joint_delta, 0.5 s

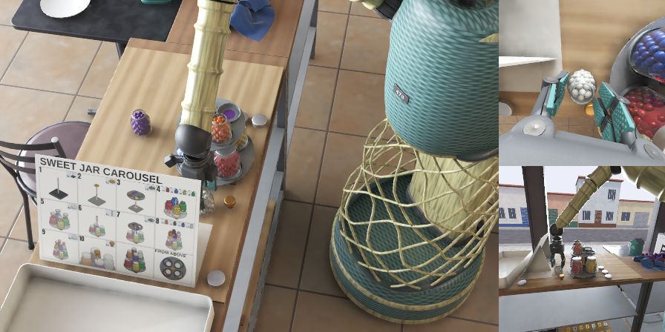R joints 129 10 23 101 -40 -39 -82, 750 -100 890, 0 0 -100, -84 -54 0, 54. Torso joints 627. Base. Camera 1120 879 2388, -28 -53 -80, -87 50 -3

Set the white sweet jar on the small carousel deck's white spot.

R500500500500500501500469 B500500500
